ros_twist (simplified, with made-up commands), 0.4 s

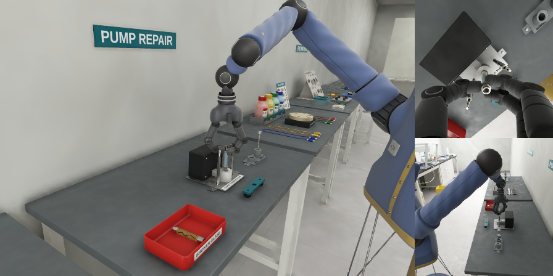R 720 -39 934, -4 -1 -100, -97 -24 4, 2, tips 0 -14 158, 15 11 160, -15 11 159. Camera 715 891 1289, 7 -95 -31, -99 -9 4

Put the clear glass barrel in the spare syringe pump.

twist: {linear: {x: 0.000, y: -0.001, z: -0.036}, angular: {x: 0.00, y: 0.02, z: 0.00}}
gripper: {position: 0.000}
thumb: {thumb_x: 0.000, thumb_y: -0.005, thumb_z: 0.003}
index: {index_x: 0.000, index_y: 0.004, index_z: 0.002}
middle: {middle_x: 0.000, middle_y: 0.000, middle_z: 0.000}
